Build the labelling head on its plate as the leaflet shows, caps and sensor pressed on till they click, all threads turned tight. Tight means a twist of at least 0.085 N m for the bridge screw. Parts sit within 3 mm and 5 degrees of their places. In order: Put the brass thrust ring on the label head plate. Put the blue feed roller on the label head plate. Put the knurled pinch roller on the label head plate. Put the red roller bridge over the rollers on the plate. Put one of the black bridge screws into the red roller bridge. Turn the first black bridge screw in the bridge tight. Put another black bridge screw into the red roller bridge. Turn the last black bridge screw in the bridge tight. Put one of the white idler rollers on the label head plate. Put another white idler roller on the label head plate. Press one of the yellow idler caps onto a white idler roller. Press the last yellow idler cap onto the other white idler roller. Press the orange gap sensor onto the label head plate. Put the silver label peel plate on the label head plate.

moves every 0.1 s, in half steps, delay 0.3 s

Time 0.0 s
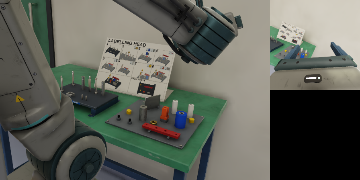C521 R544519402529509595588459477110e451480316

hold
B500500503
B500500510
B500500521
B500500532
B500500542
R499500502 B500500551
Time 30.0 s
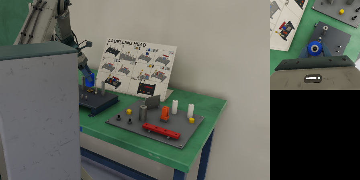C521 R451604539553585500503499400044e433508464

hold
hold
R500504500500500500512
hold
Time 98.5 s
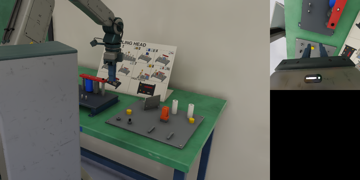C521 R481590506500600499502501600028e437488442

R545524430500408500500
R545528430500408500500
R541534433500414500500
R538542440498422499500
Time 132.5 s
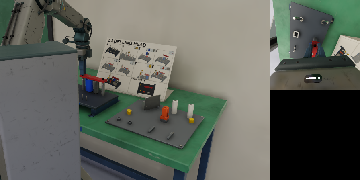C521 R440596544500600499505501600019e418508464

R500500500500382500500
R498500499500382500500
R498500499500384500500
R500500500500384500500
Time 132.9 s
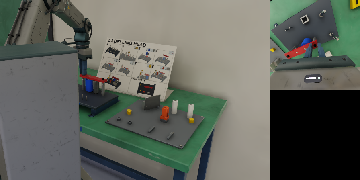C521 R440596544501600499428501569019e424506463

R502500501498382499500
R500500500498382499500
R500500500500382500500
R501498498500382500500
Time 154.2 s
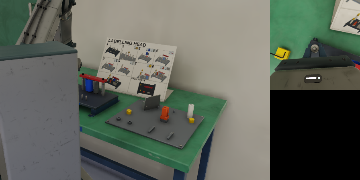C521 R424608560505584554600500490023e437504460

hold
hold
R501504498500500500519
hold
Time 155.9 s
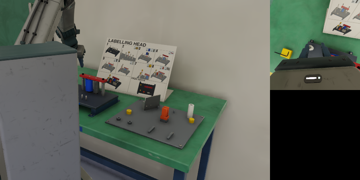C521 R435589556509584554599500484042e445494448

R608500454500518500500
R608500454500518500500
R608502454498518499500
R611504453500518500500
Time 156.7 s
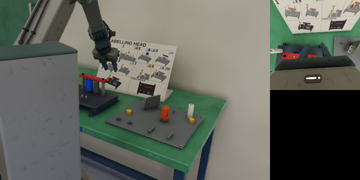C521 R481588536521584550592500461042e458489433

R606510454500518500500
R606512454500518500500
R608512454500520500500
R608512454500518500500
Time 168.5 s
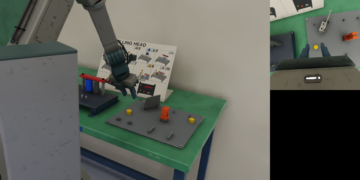C521 R499605500527586543584500446040e456485426

R500534500
R499554502
R500562500
R500562500
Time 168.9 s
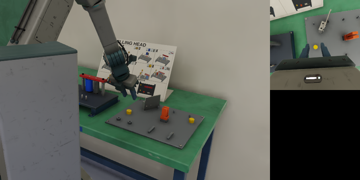C521 R499608500527586542584500446040e455486430

R500552500
R502536501
R501522498
R501510498
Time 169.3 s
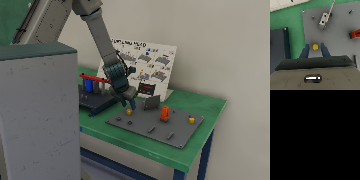C521 R500619500527586543584500446040e451492442

hold
hold
R500500500500500500460
hold
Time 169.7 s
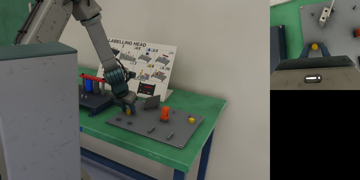C521 R500623500528586543584500446040e449495448

hold
hold
R500496500
R497480501500498500500
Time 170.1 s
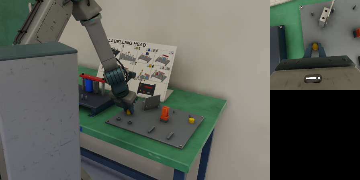C521 R500623500528586543584500446021e449496448

R494458504500496500500
R481436514500494500500
R466422525500490500500
R449420539500486500500
R439422548502482501500
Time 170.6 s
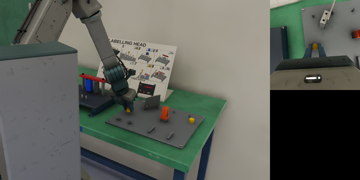C521 R499617500527586543585500447021e450490440

R427432556502482501500e523484451
R421440560500482500500e505492478
R414448566499480502500e500498496
R414452566499480502500e500502504
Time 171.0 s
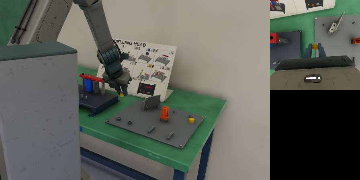C521 R488601509522586546590500457021e456484425

R412458565500480500500e498504514
R411464567502480501500
R411470567502480501500
R411472567500480500500
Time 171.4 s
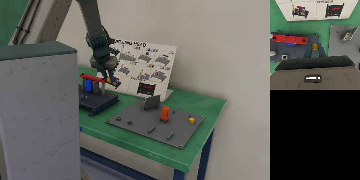C521 R472592521516586548595500468021e456484425

R407478567500480500500
R408484570500482500500
R408492570500482500500
R408500568502482501500
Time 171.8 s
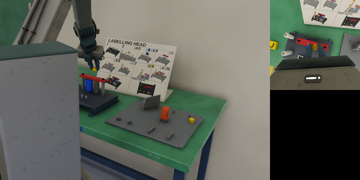C521 R451584536508586550599500484021e455488433

R415518562502484501500
R427534554502488501500
R455542535500490500500
R478538517
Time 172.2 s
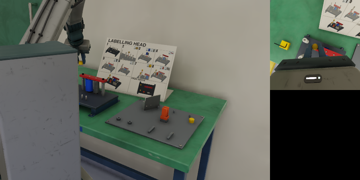C521 R434583549502586550600500495021e453493443

R494526504
R498514499
hold
R501500498500498500500
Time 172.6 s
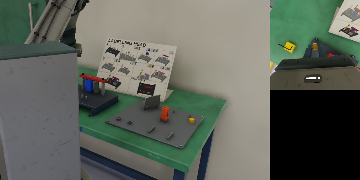C521 R424591557499586550600500503021e450500453

R500500500
hold
hold
R500506504
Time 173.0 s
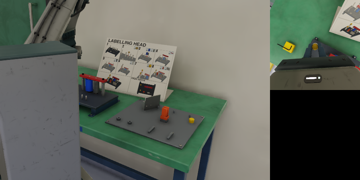C521 R423593557498586551600500503021e451500453

R501512509
R501514509
R500512504
R500510500
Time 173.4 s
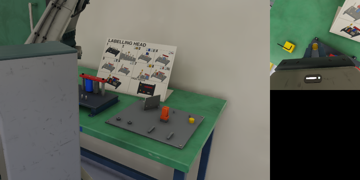C521 R423593557498586551600500504021e451501454

R500512500
R500512500
R500512500
R500508500
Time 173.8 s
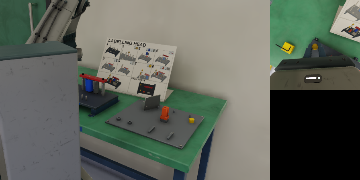C521 R424596559498586551600500503021e450502455

hold
hold
R500506500
R500512500
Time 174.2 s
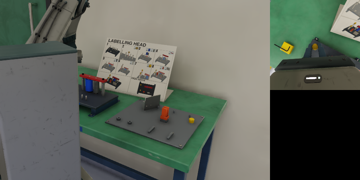C521 R423598559498586551600500504021e450503456

R500514500
R500518500
hold
R502516501
R502510501
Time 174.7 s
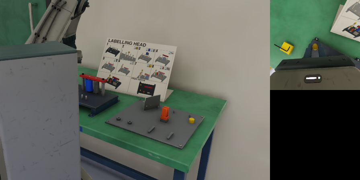C521 R423598558498586551600500504021e450503456

R502506501
R502500501
R500496500
hold
hold
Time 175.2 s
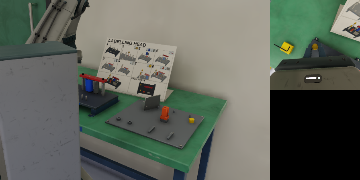C521 R423598558498586551600500504021e450503456

R500496500500500500519
hold
hold
hold
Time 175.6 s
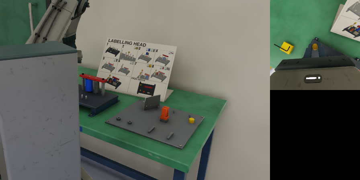C521 R423598559498586551600500504040e450503456

R500490500
R500470500
R519458491500504500500
R549460475500512500500
R579472462500518500500
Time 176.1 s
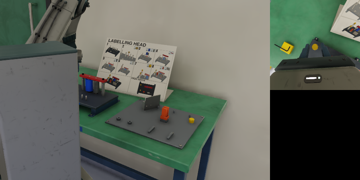C521 R424596559498586550600500503040e450502455

R593484455500520500500
R601492451500522500500
R602496449500522500500
R602498449500524500500
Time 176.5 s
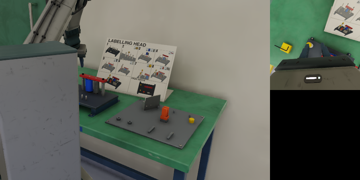C521 R435589553503586551600500494040e454496446

R601500451500524500500
R601502451500526500500
R602502449500526500500
R602502449500526500500
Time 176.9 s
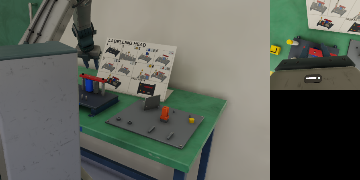C521 R457588543511586550597500478040e457490437

R602506449500528500500
R602506449501528498500
R602506449499528497500
R602506449500528500500
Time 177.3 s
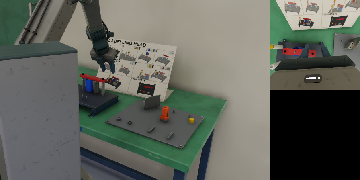C521 R478588532520586547591501460040e459488431

R602508449500528500500
R601508447500526500500
R600508449500526500500
R602510449501528498500e528510490
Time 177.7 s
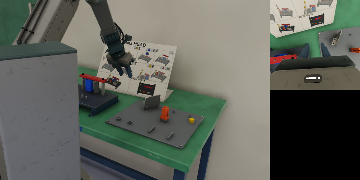C521 R496590523529586543583500444040e461488428

R600512449501528498500e529512493
R601512447500526500500
R600514449500526500500
R600516449499526497500
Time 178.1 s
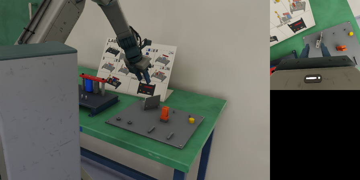C521 R518592512537586537570500429040e466489426

R597516450499524497500
R598518448500522500500
R598522448500522500500
R592526452501522498500
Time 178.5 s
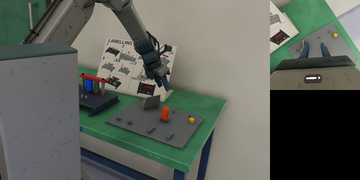C521 R541595500544585527553499415040e475494425

R580528460501518498500
R559528468500514500500
R536524481500508500500
R514516493501504498500
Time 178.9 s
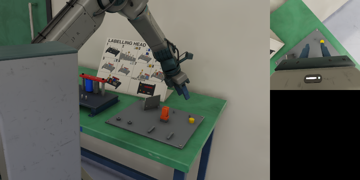C521 R559599491548585521541500409040e482499424

R503508497
hold
hold
hold
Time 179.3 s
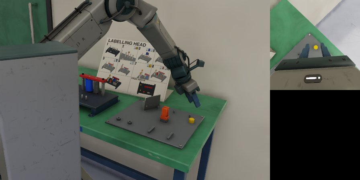C521 R568605486549585518535500406040e486503425

R499516502
R499534502
R500554500
R500562500
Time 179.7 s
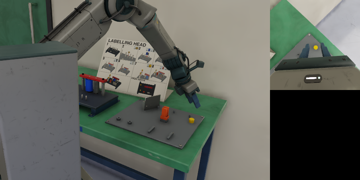C521 R568605486550585518535500406040e486503425

R498562499
R500554500
R500538500
R500522500
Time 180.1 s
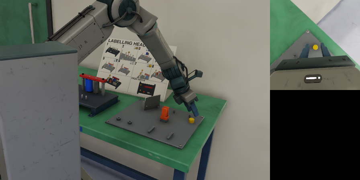C521 R567618486549585518535500406040e488509432

hold
hold
R500500500
hold
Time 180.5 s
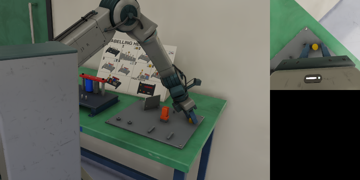C521 R567624486550585518534500406040e489512435

R500500500500500500460
hold
hold
hold
R500496500
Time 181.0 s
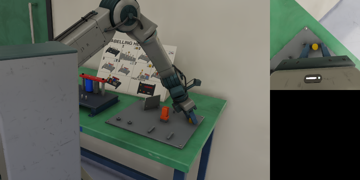C521 R567624486550585518534500406021e489512435

R497480501500498500500
R490462504500496500500
R467446512500490500500
R442438519500484500500
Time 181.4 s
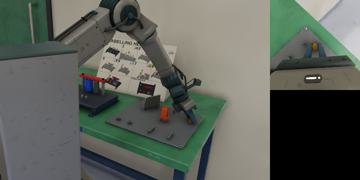C521 R567622486549585518535500406021e489511434

R419442527499480502500
R407452530499478502500
R402460532500476500500
R398466535500476500500
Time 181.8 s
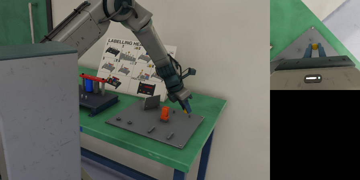C521 R557610490547585523544500410021e482501429

R396470534499474502500
R396474534499474502500
R397476533500474500500
R395478534500474500500
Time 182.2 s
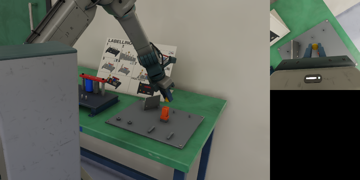C521 R538603496543585530557500418021e474494427

R394478536499472502500
R394480536499472502500
R395482534500472500500
R392484535500472500500
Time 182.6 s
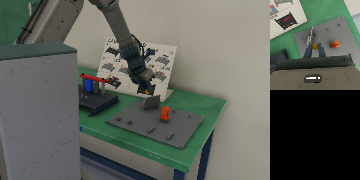C521 R516598503537585538572500431021e464488425

R392486535500470500500
R395486534499472502500
R395486534499472502500
R393488533500472500500
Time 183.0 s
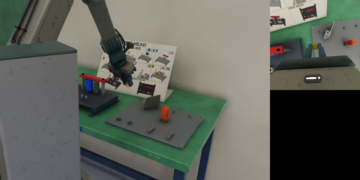C521 R494594510528585544585500447021e457484423

R391490532500472500500
R392490535500472500500
R395490534499474502500
R393492533501474503500
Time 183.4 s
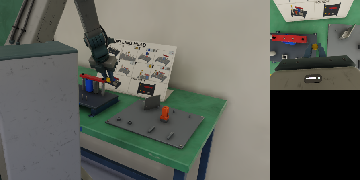C521 R472591517518585549594500465021e453482423

R391492532502474501500
R391494532500474500500
R393496533500476500500
R395498534500478500500
